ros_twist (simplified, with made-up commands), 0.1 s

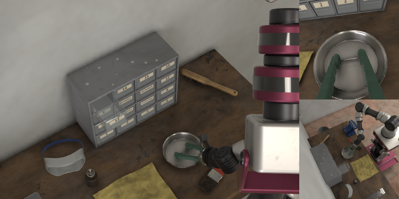R 514 -88 31, 75 13 -65, 17 -98 0, 45. Camera -264 580 1702, 51 -33 -80, -56 -83 -1

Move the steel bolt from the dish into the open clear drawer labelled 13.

twist: {linear: {x: 0.000, y: 0.000, z: 0.000}, angular: {x: 0.00, y: 0.00, z: 0.00}}
gripper: {position: 0.041}
